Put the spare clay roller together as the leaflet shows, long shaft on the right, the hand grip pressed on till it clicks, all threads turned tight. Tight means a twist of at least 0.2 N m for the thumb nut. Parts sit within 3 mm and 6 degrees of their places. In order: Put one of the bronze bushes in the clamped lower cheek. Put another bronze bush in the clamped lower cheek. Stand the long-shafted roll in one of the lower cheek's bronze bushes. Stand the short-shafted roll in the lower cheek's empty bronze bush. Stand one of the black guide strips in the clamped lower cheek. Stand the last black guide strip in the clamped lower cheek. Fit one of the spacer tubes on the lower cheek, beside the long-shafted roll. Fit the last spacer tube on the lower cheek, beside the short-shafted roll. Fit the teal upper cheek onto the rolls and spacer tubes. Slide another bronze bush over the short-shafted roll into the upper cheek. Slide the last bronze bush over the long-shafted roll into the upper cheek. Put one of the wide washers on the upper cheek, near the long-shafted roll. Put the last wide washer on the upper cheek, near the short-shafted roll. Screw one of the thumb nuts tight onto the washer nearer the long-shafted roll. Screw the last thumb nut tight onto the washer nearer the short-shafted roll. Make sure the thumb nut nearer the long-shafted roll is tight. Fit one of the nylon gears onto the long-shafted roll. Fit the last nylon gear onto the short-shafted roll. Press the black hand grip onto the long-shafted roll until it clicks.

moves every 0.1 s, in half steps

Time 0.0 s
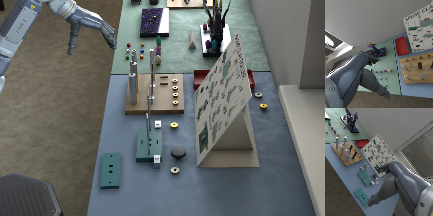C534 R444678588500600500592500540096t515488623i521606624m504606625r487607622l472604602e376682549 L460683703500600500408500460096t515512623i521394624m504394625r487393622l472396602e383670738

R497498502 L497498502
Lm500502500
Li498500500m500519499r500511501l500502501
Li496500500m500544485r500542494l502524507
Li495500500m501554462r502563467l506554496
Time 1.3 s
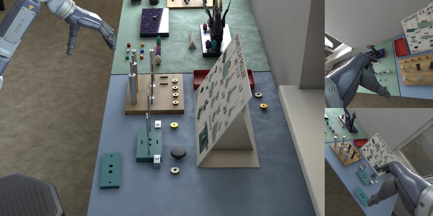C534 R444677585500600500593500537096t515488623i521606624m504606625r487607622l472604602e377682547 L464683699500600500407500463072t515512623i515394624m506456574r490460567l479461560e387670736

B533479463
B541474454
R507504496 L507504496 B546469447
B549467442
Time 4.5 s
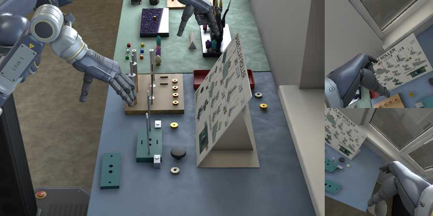C534 R462678522500600500600500499096t515488623i521606624m504606625r487607622l472604602e384682513 L522685621500600500400500499065t515508624i515399625m506456575r490460566l479461560e462656690

L488550522503490501500t500488501i500512501
L486570530504484502500t500490498i500511494e507522526
L483582537504480502500t500491493i500510490
L483586541506476501500t500490487i501512483
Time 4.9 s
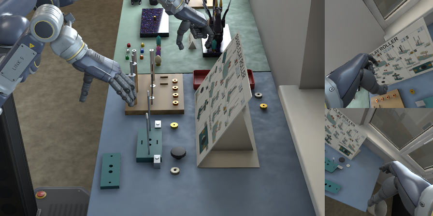C534 R462678522500600500600500499096t515488623i521606624m504606625r487607622l472604602e384682513 L519701628498600503401499487041t516493621i516416618m506456575r490460566l479461560e464661695

L481586545507472503500t501490484i501511487
L475584548507472503500t501489488i501510493e506528517
L469580552507470503500t500489495i500505499e504524521
L464576552507470503500t500492497i501505498m500500498r500500498l500500499e504528518
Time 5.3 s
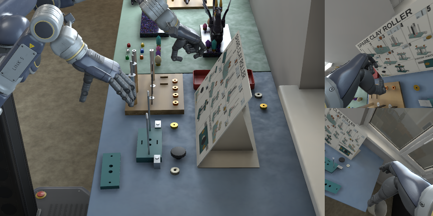C534 R462678522500600500600500499096t515488623i521606624m504606625r487607622l472604602e383682513 L514720639495600507406498465022t516479607i517428608m506456575r490460566l479461560e466667700

L462576549507470503500t500498499i500503500m500500499r500500499e504532514
L463580546507470503500t500499499m500500501e505538509
L467584539507470503500i500501501m500500501r500500501e506542499
L473588528507472503500t500499500i500502499e505544490
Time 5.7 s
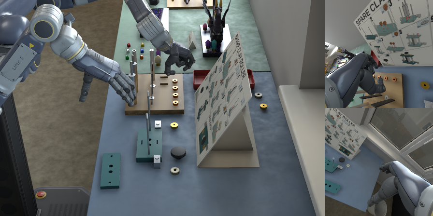C534 R462678522500600500600500499096t515488623i521606624m504606625r487607622l472604602e383682513 L506738648492599510417499444018t516477606i517430608m506457574r490460566l479461559e467675703

L479592520506474501500t501490498i502511496m500500498r500499498l500499499
L485592514506476501500t501499500i500500501m501500500r500499500l500500501
L489586509504480502500i499497502m500500501l500500501
L494574506503486501500i499495502m500500501r500500501e500540477
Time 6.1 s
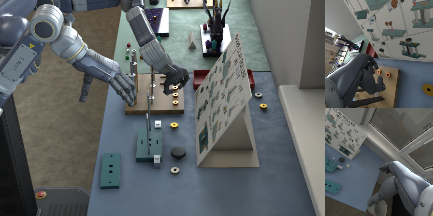C534 R462678522500600500600500499096t515488623i521606624m504606625r487607622l472604602e384683513 L503758650488599512427500431015t517475606i517432608m506457574r490459566l479461560e467687699

L498550504502492499500t500501501
L498530501500496500500
L498514501
hold
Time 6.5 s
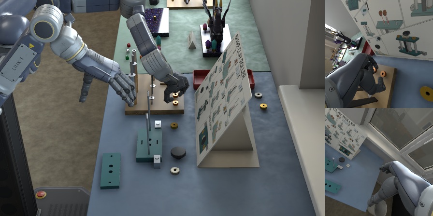C534 R462678522500600500600500499096t515488623i521606624m504606625r487607622l472604602e383682513 L503764650488598512429500429016t517475606i517431608m506457574r490460566l478461560e467692696

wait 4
L497500502
L498498504
L498498504
hold
hold
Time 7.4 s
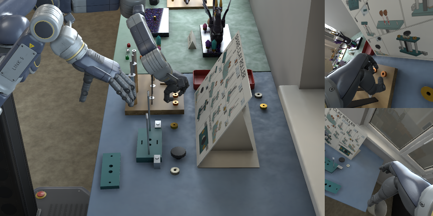C534 R462678522500600500600500499096t515488623i521606624m504606625r487607622l472604602e383682513 L503764651488598512429500429016t517475606i517431608m506457574r490460566l478461560e467691697

L497506502
L495516503
L496522505
L498522504t500496500i500505500
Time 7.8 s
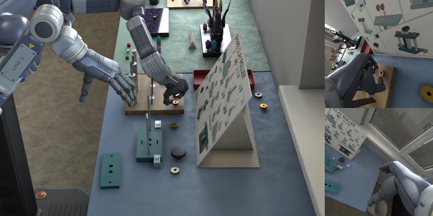C534 R462678522500600500600500499096t515488623i521606624m504606625r487607622l472604602e383682513 L503768651488598512429500429016t517475606i517431608m506457574r490460566l478461560e467693697

L498520501500500500500t500495500i501505500
L498514501i501505500
L498506501i501505500
Lt500498500i500505500
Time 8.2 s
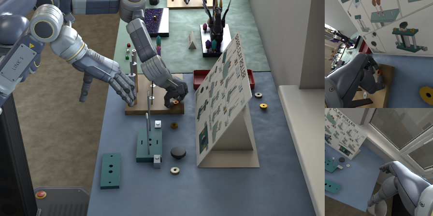C534 R462678522500600500600500499096t515488623i521606624m504606625r487607622l472604602e383682513 L503770651488598513429500429008t517470607i518438608m506457574r490460566l478461560e467695696

Lt500503500i500505500
Lt500500499i500501499
L497502502t501497498i501502498m500500497r500500498l500500498
Lt501493497i501504497r500500497l501500497
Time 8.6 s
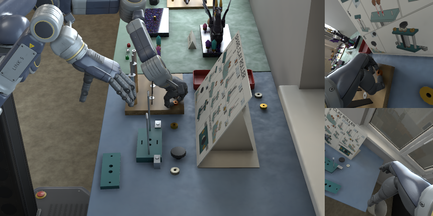C534 R462678522500600500600500499096t515488623i521606624m504606625r487607622l472604602e383682513 L503770651488598513429500429007t518470606i518439607m506457573r490460565l478461559e467695696

Li501504498m500500497r500500497
Li501506498m500500497r500500497l501499497
L498500501m500500497r500500497
Lm500500497r500500497l500500498
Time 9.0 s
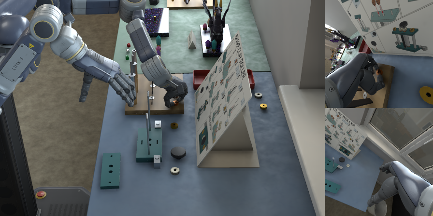C534 R462678522500600500600500499096t515488623i521606624m504606625r487607622l472604602e383682513 L503770651488598513429500429006t518468606i518439607m506457569r490460561l479460555e467695696

Lm500500497r500500497l500500498
hold
Lm500500497r500499497l500499498
hold
hold
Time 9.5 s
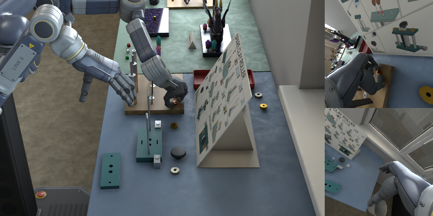C534 R462678522500600500600500499096t515488623i521606624m504606625r487607622l472604602e383682513 L503770651488598513429500429006t518468606i518439607m506456565r490459557l478459552e467695696

L498492501m500499498r500499499l500499499
L498480501
L498466501e504474502
L497454499t499498499m500499499r499499499
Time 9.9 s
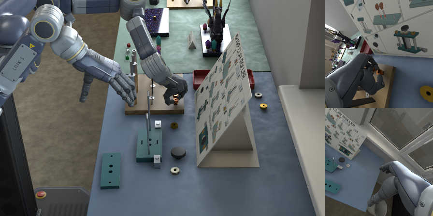C534 R462678522500600500600500499096t515488623i521606624m504606625r487607622l472604602e384683513 L503767651488598512429500429006t518468606i518438608m506456563r490458557l478458552e467693697

L493432488501504502500t499500500i500505499m500499500
L489418474502506503500i500504499m500500502r500500501l501500501
L485426453502508503500m500501503r500500502l501501501
L487444433500512504500l501501502e502472442
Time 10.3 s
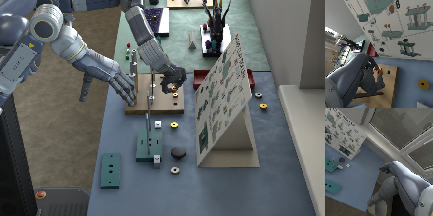C534 R462678522500600500600500499096t515488623i521606624m504606625r487607622l472604602e384683513 L501751645487598514426499432007t518469607i518439608m506455564r490458557l479459552e468686693

L499462414500516504500m500500502r500500501e496480425
L509474403501518506500m500500501r500500501l500500501e490490410
L512470406500524504500m500500501e486486408
L511456411499528503500
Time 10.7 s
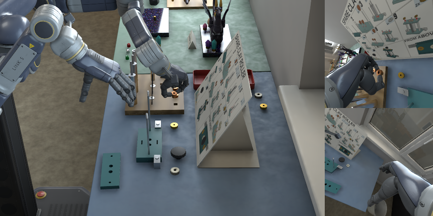C534 R462678522500600500600500499096t515488623i521606624m504606625r487607622l472604602e383683513 L502744624485597517417497444007t518469607i518439608m506456566r490458559l478459554e466681675

L500440420499530503500t500498499i501504498
L487428428498528501500t500499499
L469430434497524499500
L453440439497522499500e482470467
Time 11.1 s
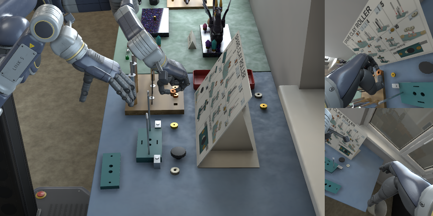C534 R462678522500600500600500499096t515488623i521606624m504606625r487607622l472604602e384682513 L500730607487597519408495462007t518469607i518439608m506456566r490458559l478459554e461675664

L447466448497516499500e483478473
L446496458496512498500e488492472
L449534466498510497500
L454564472498508497500
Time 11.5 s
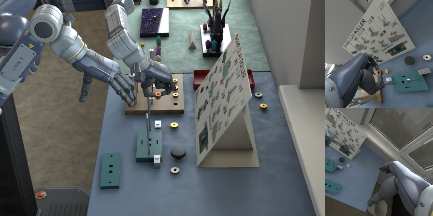C534 R462678522500600500600500499096t515488623i521606624m504606625r487607622l472604602e384682513 L489729597490598519404496472007t518469606i518439608m506456566r490458559l478459554e459674658

L464586480497506495500
L472596489497504495500
L480600494497502495500e494552487
L488598496498498497500e489546486
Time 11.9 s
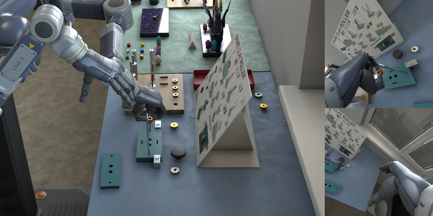C534 R462678522500600500600500499096t515488623i521606624m504606625r487607622l472604602e384683513 L483749593495598518403499476007t518469606i518439608m506456566r490458559l478459554e458685656

L493586500
L496568500499498498500t499498499
L498548504t499499499m500500499r500500499l500500499
L499526503
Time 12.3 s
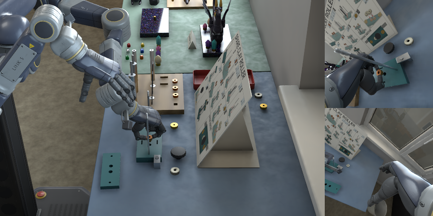C534 R462678522500600500600500499096t515488623i521606624m504606625r487607622l472604602e383682513 L482765593495598517403500474007t517469607i518439608m506456566r490458559l478459553e456693653

L498512501m500501500r500501500l501500500
Lt500499499m500500501r500500501
hold
hold
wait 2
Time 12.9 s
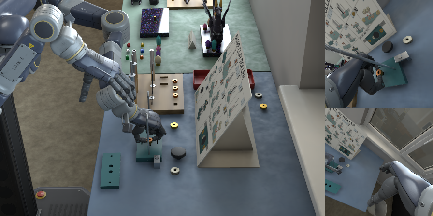C534 R462678522500600500600500499096t515488623i521606624m504606625r487607622l472604602e384682513 L482767593495598517403500474007t517469606i518439608m506456567r490458559l479459553e455694653

hold
L498498504499500498500
L496500505497500495500
L496504505497500495500
L498506504498500497500
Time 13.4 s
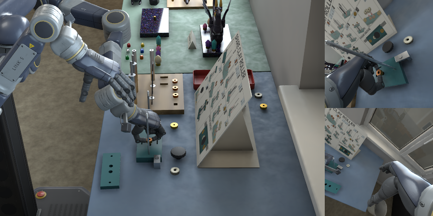C534 R462678522500600500600500499096t515488623i521606624m504606625r487607622l472604602e384682513 L482767593498599516403502474007t517469606i518439608m506456567r490458559l479459553e456695654

L499504503
L498504501
hold
L497502502
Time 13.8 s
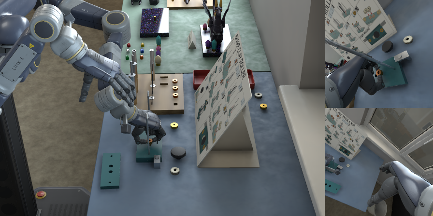C534 R462678522500600500600500499096t515488623i521606624m504606625r487607622l472604602e384682513 L482768593498599515403502474007t517469606i518439608m506456567r490458559l479459553e456695654

hold
hold
hold
L497496502t501498499i501505498m500500499r500500499l500500499
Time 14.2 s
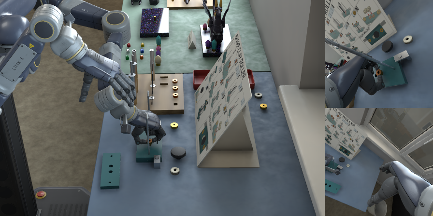C534 R462678522500600500600500499096t515488623i521606624m504606625r487607622l472604602e384682513 L482769593498599515403502474007t517469606i518439608m506456567r490458559l479459553e456695654

L497494502t501497499m500500498r500499498
Lm500500497l500499498
L498498501t499500499i500503498m500500499l500500499
Lm500500501r500500501l500500501
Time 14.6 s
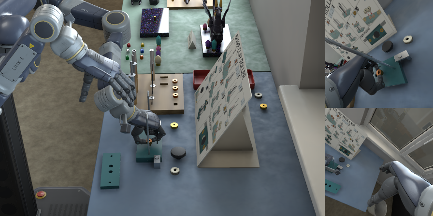C534 R462678522500600500600500499096t515488623i521606624m504606625r487607622l472604602e384682513 L482768593498599515403502474007t518469606i518439608m506456564r490457557l478459552e456695654

Lr500501501
L498500501
hold
hold
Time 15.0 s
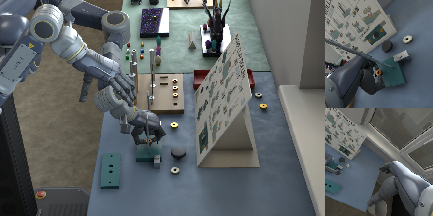C534 R462678522500600500600500499096t515488623i521606624m504606625r487607622l472604602e384682513 L482768593498599515403502474007t517470606i518439607m506456566r490458558l478459553e456695654

hold
L499500503
hold
L498500504
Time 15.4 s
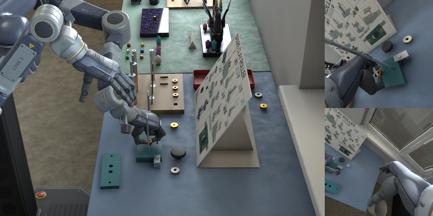C534 R462678522500600500600500499096t515488623i521606624m504606625r487607622l472604602e384682513 L482769593498599515403502474007t517470606i518439607m506456566r490458558l478459553e456695654

hold
hold
L498502501
hold
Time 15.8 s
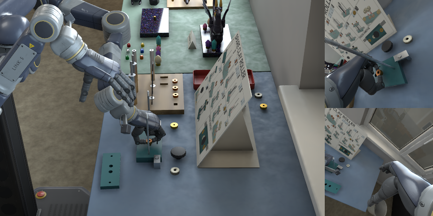C534 R462678522500600500600500499096t515488623i521606624m504606625r487607622l472604602e384682513 L482769593498599515403502474007t517470606i518439607m506456566r490458558l478459553e456695654

hold
Lt501498500i501504499m500500501r500500501
Lm500501500r499500500
Lt501497499i501505498m500500499r499499499l500500499
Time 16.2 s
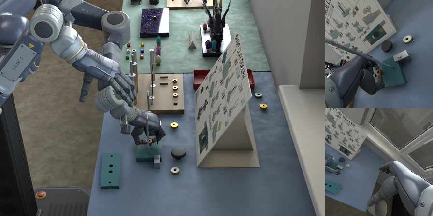C534 R462678522500600500600500499096t515488623i521606624m504606625r487607622l472604602e384682513 L482769593498599515403502474006t518469606i518439607m506456566r490458559l478459553e456696654

Lt500497499m500499498r500499498
Lt500496498i501507497m500499498r500499498l500499498
Lm500499498
hold
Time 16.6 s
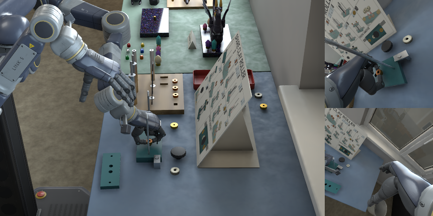C534 R462678522500600500600500499096t515488623i521606624m504606625r487607622l472604602e384682513 L482769593498599515403502474006t518468606i518439607m506455563r490457557l478458551e456696654

L499498503t500497499r500500499
L499494503
Lt500498499i501506497
L499496503501500497500t500500499i501504498
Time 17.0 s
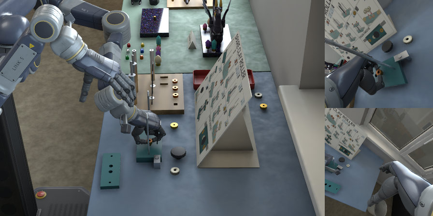C534 R462678522500600500600500499096t515488623i521606624m504606625r487607622l472604602e384682513 L482768593498599515403502474007t518469606i518439608m506455563r490457556l478458551e456695654

L499498503i500504498m500501501r500500501l501501501
L498500501500500500500m500501502r500501502l501501502
Lm500501503r500501502
Lr500501502
